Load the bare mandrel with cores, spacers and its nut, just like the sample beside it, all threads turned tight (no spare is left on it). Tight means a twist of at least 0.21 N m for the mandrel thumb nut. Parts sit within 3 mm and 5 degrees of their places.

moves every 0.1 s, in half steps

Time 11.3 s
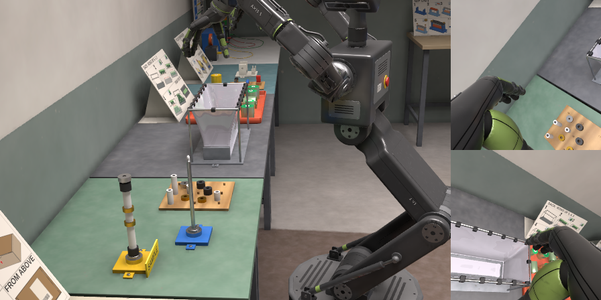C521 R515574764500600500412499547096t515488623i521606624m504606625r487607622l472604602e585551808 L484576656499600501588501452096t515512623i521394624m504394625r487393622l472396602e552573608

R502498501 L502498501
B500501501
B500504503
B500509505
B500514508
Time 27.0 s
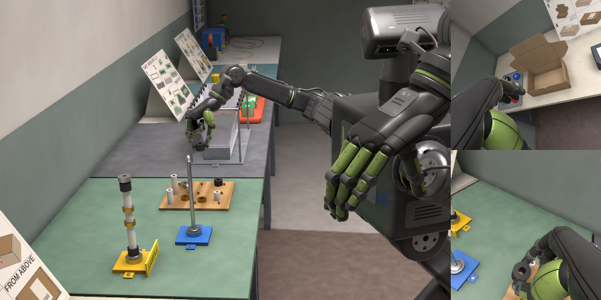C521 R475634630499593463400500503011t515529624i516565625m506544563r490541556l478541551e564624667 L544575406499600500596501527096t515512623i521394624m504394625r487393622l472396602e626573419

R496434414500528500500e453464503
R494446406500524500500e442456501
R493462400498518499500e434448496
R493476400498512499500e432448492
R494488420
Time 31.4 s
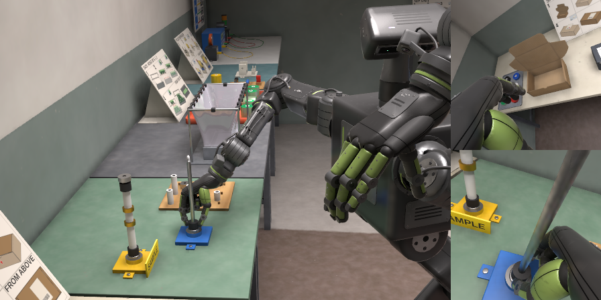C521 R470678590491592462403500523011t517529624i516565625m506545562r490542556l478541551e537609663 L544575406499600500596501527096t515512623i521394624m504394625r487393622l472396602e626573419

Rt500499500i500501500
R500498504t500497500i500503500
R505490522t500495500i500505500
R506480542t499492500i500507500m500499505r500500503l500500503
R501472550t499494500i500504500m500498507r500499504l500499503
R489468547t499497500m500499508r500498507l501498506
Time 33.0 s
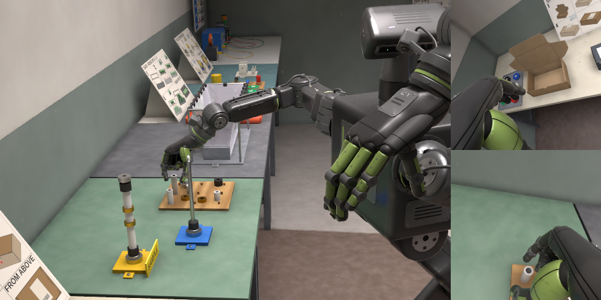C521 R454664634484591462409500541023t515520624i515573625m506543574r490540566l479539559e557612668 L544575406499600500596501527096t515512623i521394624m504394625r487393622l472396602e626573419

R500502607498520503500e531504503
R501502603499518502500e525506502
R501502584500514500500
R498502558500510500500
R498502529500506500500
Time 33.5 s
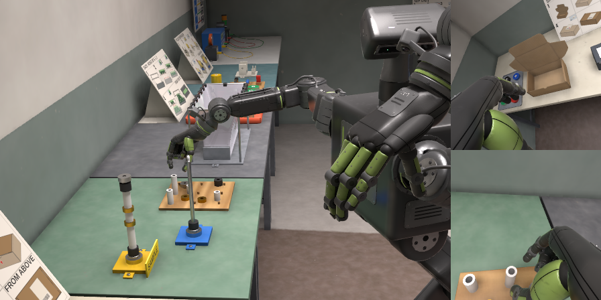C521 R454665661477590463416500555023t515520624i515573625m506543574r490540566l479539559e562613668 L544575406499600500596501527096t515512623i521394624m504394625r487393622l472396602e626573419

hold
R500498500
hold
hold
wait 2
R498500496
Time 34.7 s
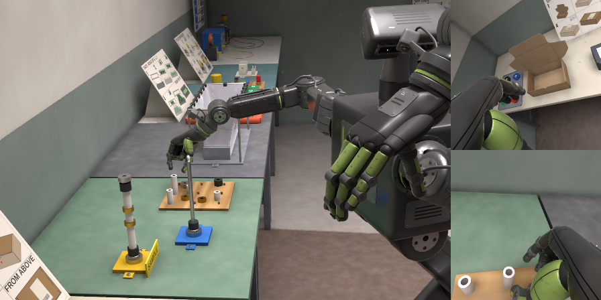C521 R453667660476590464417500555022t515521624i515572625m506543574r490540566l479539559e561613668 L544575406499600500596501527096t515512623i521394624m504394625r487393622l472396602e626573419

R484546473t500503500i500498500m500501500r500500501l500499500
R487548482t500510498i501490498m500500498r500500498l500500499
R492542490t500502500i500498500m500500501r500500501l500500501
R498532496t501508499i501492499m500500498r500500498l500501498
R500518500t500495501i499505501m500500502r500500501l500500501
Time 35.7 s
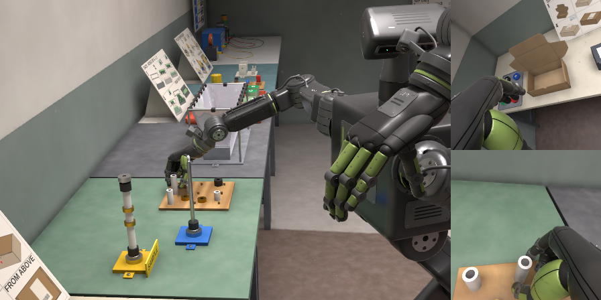C521 R451679657476590463417500555014t515527624i515567625m506543575r490540566l478539560e555611668 L544575406499600500596501527096t515512623i521394624m504394625r487393622l472396602e626573419

Rt501510498i501492498m500500498r500500499l501500499
Rt500504500i500495500m499500500r500500501l501500500
Rm500501500r500500501
Ri500499500m500500501r500500501
Rt501509497i502492497m500500498r500500497l500500498
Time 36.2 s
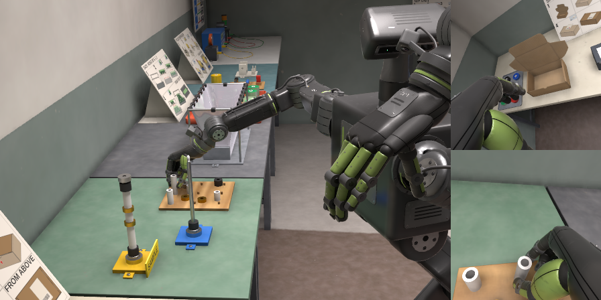C521 R451678657476590463417500555007t515531624i516562625m506544574r490540566l479539560e555611668 L544575406499600500596501527096t515512623i521394624m504394625r487393622l472396602e626573419

Rt502517494i503485494m500500497
R498496499t502518493i503484494r500500497l501500497
R498476499t501519493i502482493m500500497r500500497l501500497
R499450497t501518494m500500497r500500497
R501422491500498500500m500500497r500500497l500500498e522508502
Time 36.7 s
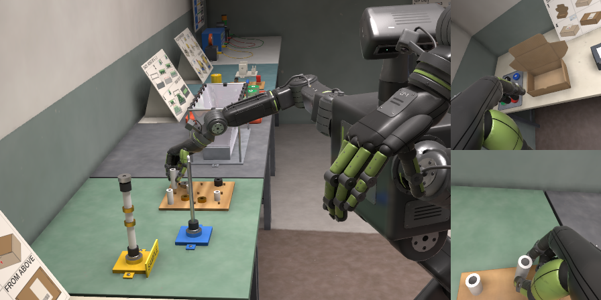C521 R451673657476590464417500555004t515533623i516561624m506544570r490540562l479539556e556611668 L544575406499600500596501527096t515512623i521394624m504394625r487393622l472396602e626573419

R503402481500494500500t502518494m500500497r500500497l500500498e522508502
R507398467500488500500e516510501
R510400454500482500500m500500497r500501497l500501498
R511404450498480499500
R513406446498480499500m500500497l500501498
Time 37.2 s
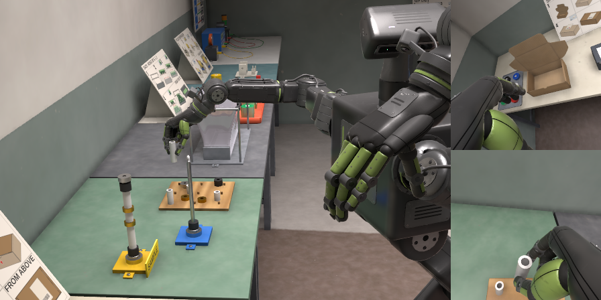C521 R454644646481590461410500544004t515533624i516561624m506544565r490541558l479540552e560613668 L544575406499600500596501527096t515512623i521394624m504394625r487393622l472396602e626573419

R513404442500478500500
R514408440500480500500m500501498r500501499l500501499
R515414431498482499500
R518424424498482499500
R522440414500486500500r499501499
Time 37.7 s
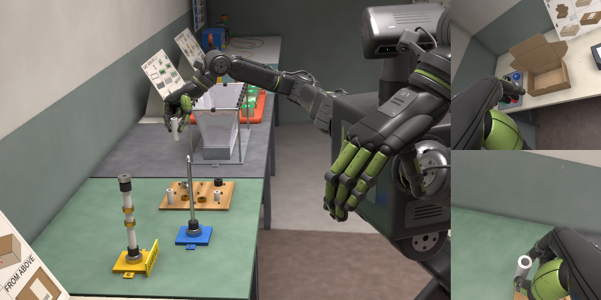C521 R458623630487590458404500529005t515533624i516561624m507545563r490541557l478541551e554610668 L544575406499600500596501527096t515512623i521394624m504394625r487393622l472396602e626573419

R525456405500490500500
R529472400
R528486397498496499500
R528496397
R530502398
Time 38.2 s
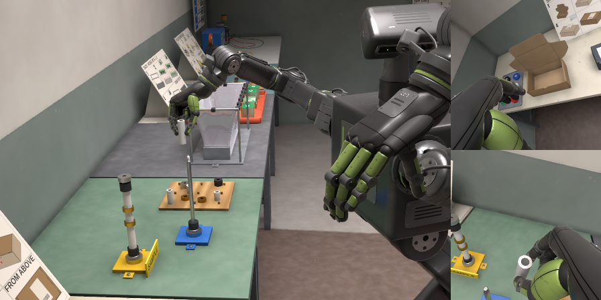C521 R466617603489590457403500524005t515533624i516561624m507545563r490542556l478541551e545607666 L544575406499600500596501527096t515512623i521394624m504394625r487393622l472396602e626573419

R524502418
R517500444
R508500472
hold
R499500502
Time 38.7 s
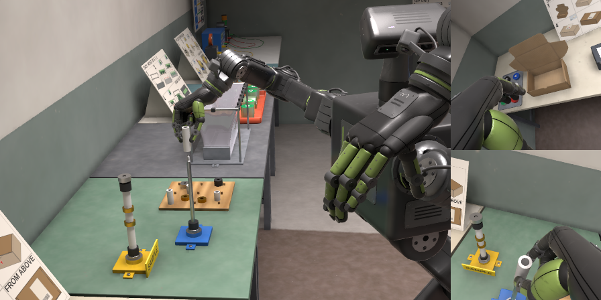C521 R470617590489590457403500524005t515533624i516561624m507545563r490542556l478541551e538604664 L544575406499600500596501527096t515512623i521394624m504394625r487393622l472396602e626573419

hold
hold
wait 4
R500506500
R501512498
R500520500
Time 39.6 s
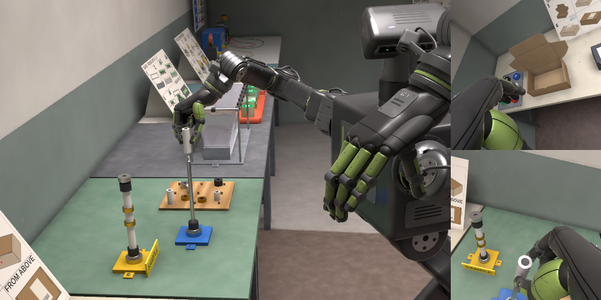C521 R470619590490590457403500524005t515533624i516561624m507545563r490542556l478541551e539604664 L544575406499600500596501527096t515512623i521394624m504394625r487393622l472396602e626573419

R500526500
R500528500
R500532500
R500552500
R499572502
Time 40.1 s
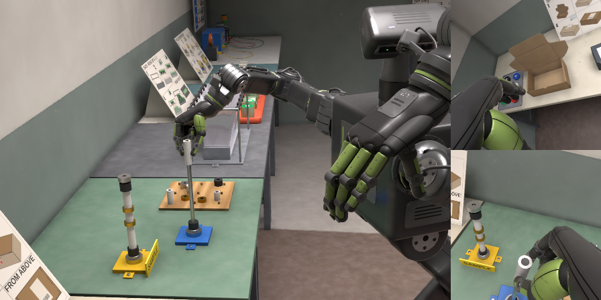C521 R470628589490590457403500524005t515533624i516561624m507545563r490542556l478541551e542606665 L544575406499600500596501527096t515512623i521394624m504394625r487393622l472396602e626573419

R499590502
R501602503e514512504
R502608501e508510503
R499604502e498506499
R501596503502500501500e492502497
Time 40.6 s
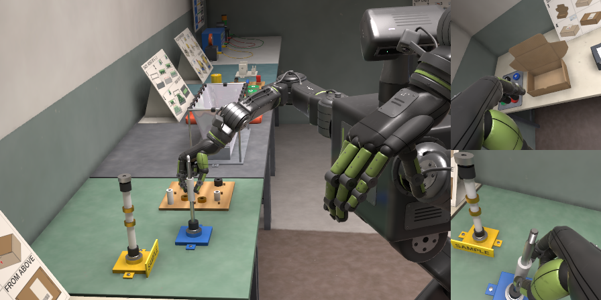C521 R470655589490590457403500523005t516533624i516561624m507545563r490542556l478541551e545608666 L544575406499600500596501527096t515512623i521394624m504394625r487393622l472396602e626573419

R502582501e484502495
R502556501e486502496
R501532503e490502496
R501514503e495502497
Re498502499
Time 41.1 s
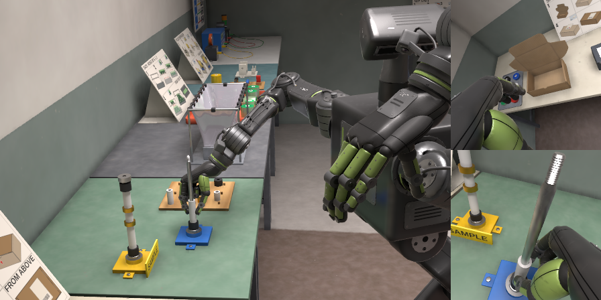C521 R470669589489590457403499523005t516533624i516561624m507545563r490542556l478541551e543608665 L544575406499600500596501527096t515512623i521394624m504394625r487393622l472396602e626573419

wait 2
Rt500517494i503483494r500501500
Rt499511497i502490498
Rt498493502i500508502m500500502r500500501
R499500502t498472503i498528503m500499507r500499502l500500501
Rt498463501i499536500m500499509r500498506l501499503
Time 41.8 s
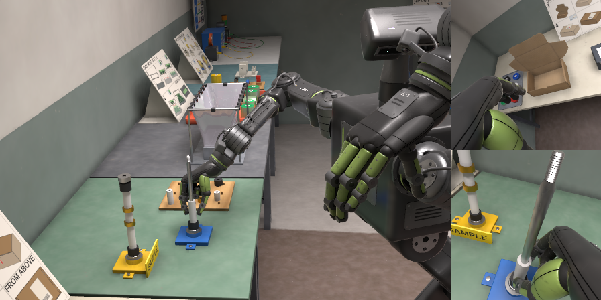C521 R470669590490590457403500523018t515525626i515572628m507544565r490542557l478541551e543609665 L544575406499600500596501527096t515512623i521394624m504394625r487393622l472396602e626573419

Rt500463497i500532497m500500506r500497506l500499504
Ri501518495m500500505r500499507l500499504
Rt501489497
Rr500500502l500500502
Rt500498500i500504499r500500501l500500502
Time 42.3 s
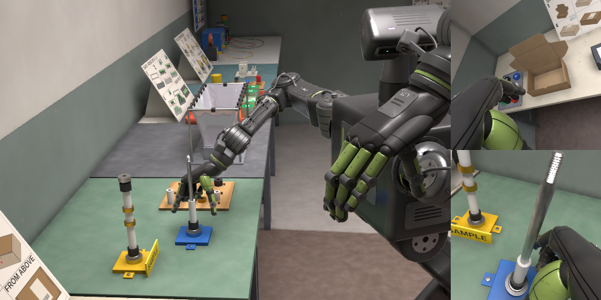C521 R470669590489590457403500523069t515489623i515602625m507544574r490540565l478540557e543609665 L544575406499600500596501527096t515512623i521394624m504394625r487393622l472396602e626573419

hold
hold
Rl501500501
R501498506t500513502i500493502l501499502
R503490521t500516501i500489502
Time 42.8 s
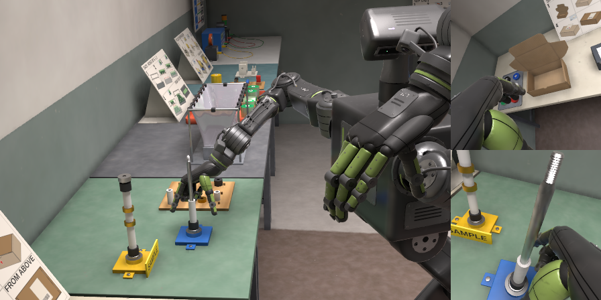C521 R470669590489590458403500523069t515490624i515604624m507544574r490540566l479540559e543609665 L544575406499600500596501527096t515512623i521394624m504394625r487393622l472396602e626573419

R507484538t500514499i500485500
R503478547t500510493i500488495
R493480548t501511487i500489489
R467484533t501510485i501489484
R448492519499502497500t501510488i501490487
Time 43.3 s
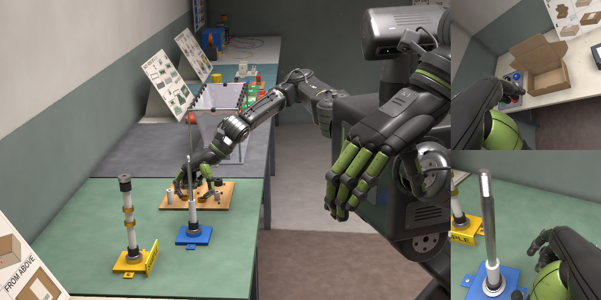C521 R470665600489590458403499523037t516512615i515583618m507544574r490540566l479539560e552607668 L544575406499600500596501527096t515512623i521394624m504394625r487393622l472396602e626573419

R440496519501506498500t499502498i500499499
R452502531500512500500t499499499i499503500
R475508550499518502500t500502499i500502500
R505514567502522501500t501508496i501494496m500500499r500500499l500500499
R528518579502528501500t501512496i501489496m500500497r500500497l501500497
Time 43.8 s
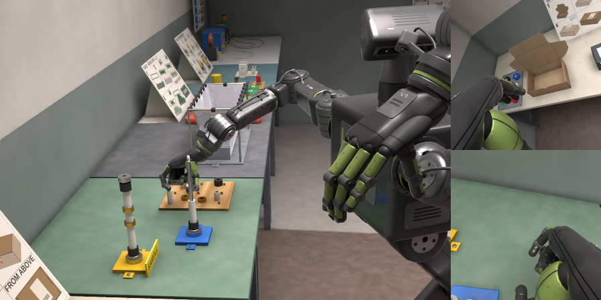C521 R459666612485590459406500535027t516519607i516578609m507544574r490540566l479539560e551607667 L544575406499600500596501527096t515512623i521394624m504394625r487393622l472396602e626573419

R540520585500530500500t500500499i500497499m500500501r500500501l501500500e571492512
R545522588500530500500t500496501i500501500m500500501r500500501l500500501e571494508
R545522586500530500500e569494504
R546522584500530500500
R541520576501528498500
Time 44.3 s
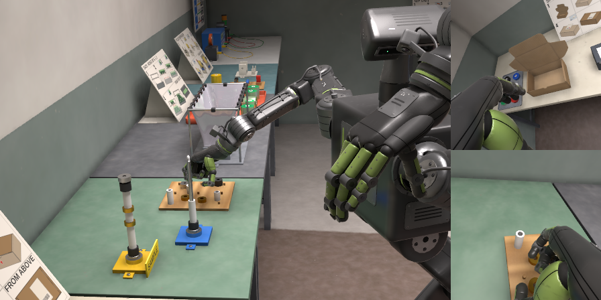C521 R471672635473590465420500560024t516520606i516574608m507544574r490540566l479539560e569604669 L544575406499600500596501527096t515512623i521394624m504394625r487393622l472396602e626573419

R531514560501522498500
R518512538500514500500
R507506519
hold
R498498499501500498500
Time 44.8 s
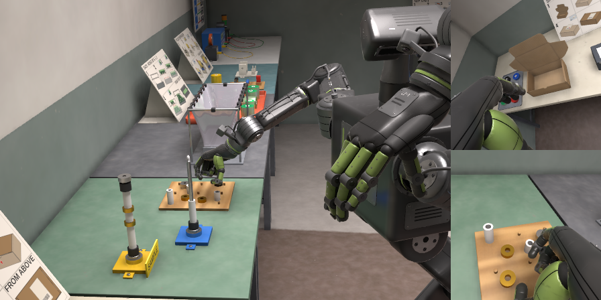C521 R476674645470590468427500569025t517519606i516574608m507544574r490540566l479539560e575604668 L544575406499600500596501527096t515512623i521394624m504394625r487393622l472396602e626573419

hold
R498500499
R495506497
R485522486
R479536477
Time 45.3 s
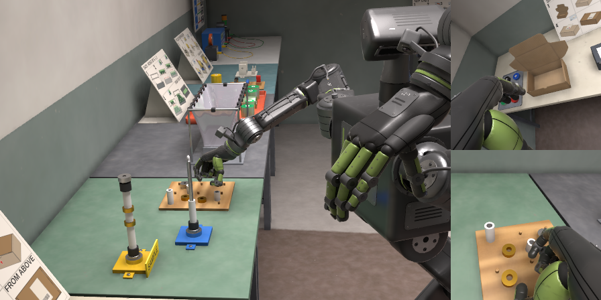C521 R475676644470590468428500569025t517519606i516574608m507544574r490540566l479539560e573605668 L544575406499600500596501527096t515512623i521394624m504394625r487393622l472396602e626573419

R479546477
R485548483
R491540492
R498530496
hold
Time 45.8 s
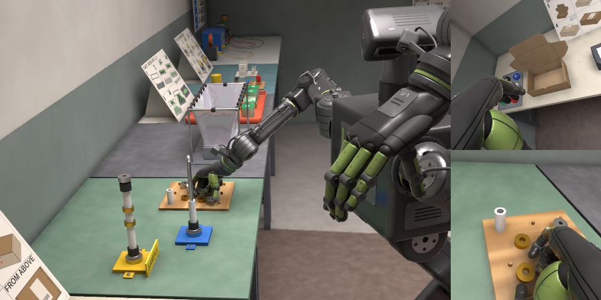C521 R472687640470590468428500569025t517519606i516574608m507544574r490540566l479539560e564608669 L544575406499600500596501527096t515512623i521394624m504394625r487393622l472396602e626573419

R500502500
hold
R498500499
R498500499
Rt501508500i501492500
Rt501511500i501488500
